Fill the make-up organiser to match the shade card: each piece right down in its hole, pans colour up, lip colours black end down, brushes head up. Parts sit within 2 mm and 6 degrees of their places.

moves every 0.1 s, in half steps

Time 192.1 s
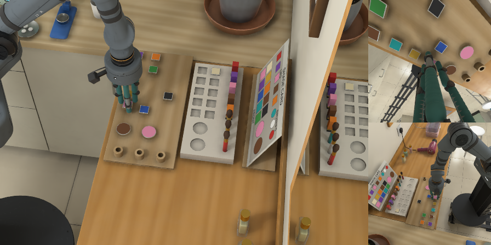C555 R463858522502600501592499461032e441730518

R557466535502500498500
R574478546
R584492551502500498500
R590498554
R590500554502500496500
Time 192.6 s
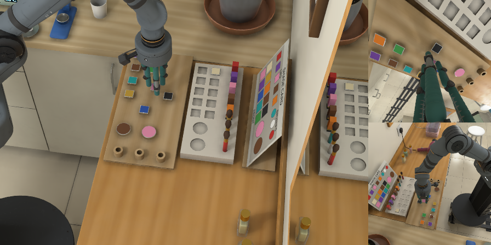C555 R485854536502600501592499461032e446734523

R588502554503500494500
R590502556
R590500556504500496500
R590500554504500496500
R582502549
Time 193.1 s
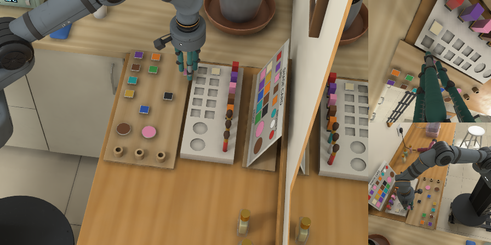C555 R508854550504600502592498461032e457750528

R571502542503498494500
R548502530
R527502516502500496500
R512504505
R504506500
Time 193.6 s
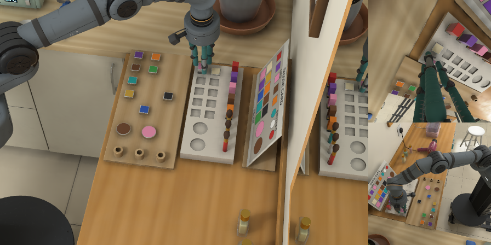C555 R517855556506600504592496461031e462763529

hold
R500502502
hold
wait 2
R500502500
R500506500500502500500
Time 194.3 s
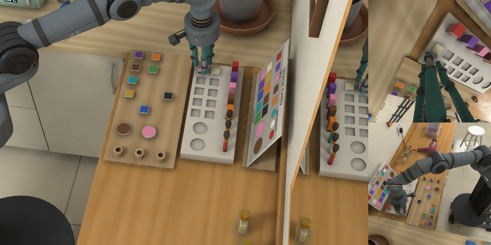C555 R517855556506600504592496461032e462763529

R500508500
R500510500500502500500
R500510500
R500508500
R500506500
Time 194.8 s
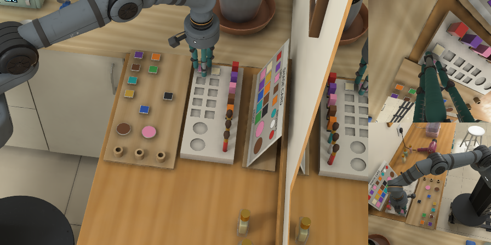C555 R517858556506600503592496460031e463765529

R500504500
hold
hold
R500500500500500500510
R500500500500500500506
hold
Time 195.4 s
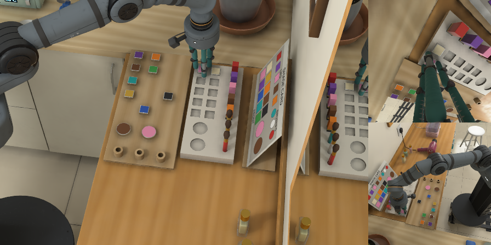C555 R517858556506600503592496460035e463765529

hold
R500498500
R498492500
R492482497500500500504
R477478490
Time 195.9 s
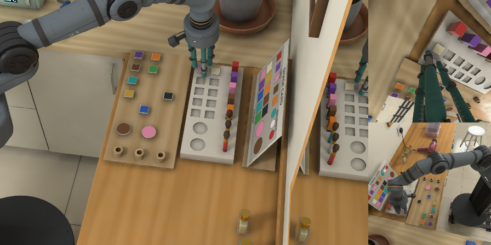C555 R517856556506600504592496460039e462763529

R457480482e472438504
R434488474500500502500
R416496469498500504500
R409500462
R405500460498498504500
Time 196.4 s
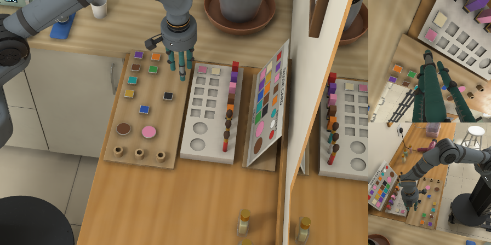C555 R501854549506600504592496460042e451744529

R403500462
R405500464496500506500
R405500462
R407500462
R417502467498498504500
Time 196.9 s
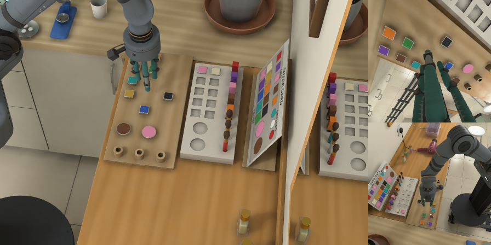C555 R473854538504600502592497461042e439730526

R432504474497498506500
R457510484
R481512492
R492516497
R500516498e502518504
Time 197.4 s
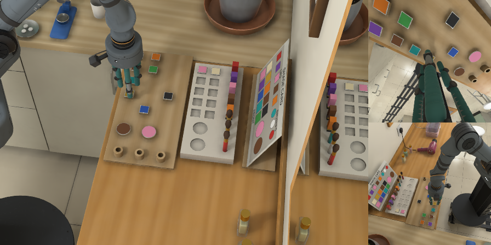C555 R462856534502600502592499461042e437729525

R500512500e500514504
R498508500
hold
hold
hold
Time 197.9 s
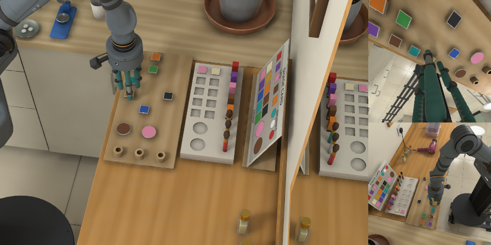C555 R462858534502600501592499461042e437731526

R500502500
R502508500
R502516502
R500516502
R500512500500502500485
